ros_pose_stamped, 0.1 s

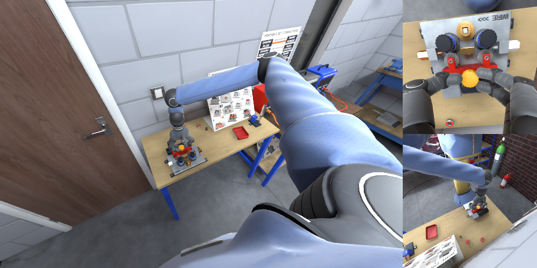R 703 -184 82, 0 0 -100, 12 99 0, 26, tips 0 -26 158, 15 21 159, -15 24 159. Base. Camera 128 -43 810, 62 -30 -72, -44 -90 0
pose: {position: {x: 0.7028, y: -0.1840, z: 0.0817}, orientation: {x: -0.062, y: -0.998, z: 0.000, w: 0.000}}
gripper: {position: 0.0258}
thumb: {thumb_x: 0.0000, thumb_y: -0.0260, thumb_z: 0.1576}
index: {index_x: 0.0152, index_y: 0.0211, index_z: 0.1594}
middle: {middle_x: -0.0152, middle_y: 0.0235, middle_z: 0.1595}
base: {forward: 0.0000, left: 0.0000, turn_left: 0.000}

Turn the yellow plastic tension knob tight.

pose: {position: {x: 0.7052, y: -0.1823, z: 0.0812}, orientation: {x: -0.272, y: -0.962, z: 0.004, w: 0.003}}
gripper: {position: 0.0111}
thumb: {thumb_x: 0.0000, thumb_y: -0.0115, thumb_z: 0.1506}
index: {index_x: 0.0152, index_y: 0.0098, index_z: 0.1536}
middle: {middle_x: -0.0152, middle_y: 0.0103, middle_z: 0.1537}
base: {forward: 0.0001, left: -0.0001, turn_left: 0.000}
